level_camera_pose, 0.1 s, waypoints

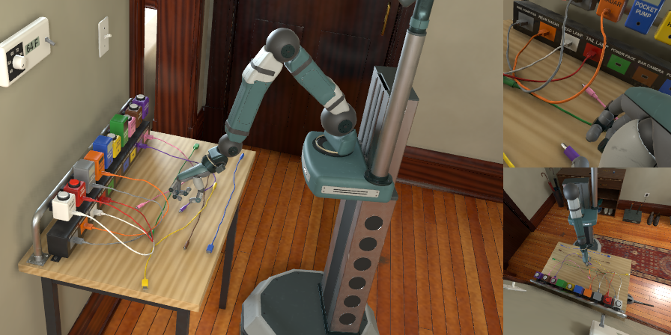R -81 1188 1562, -5 93 -37, -99 1 16, 12, tips 18 28 106, 18 66 107, 6 43 75. Base. Camera 1216, 6 55 83, 99 -11 0
R480797641495593463401501516012t500500500i500500500m500500500 B500500500

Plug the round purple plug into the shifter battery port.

R479804640495593463401501516011t500501500
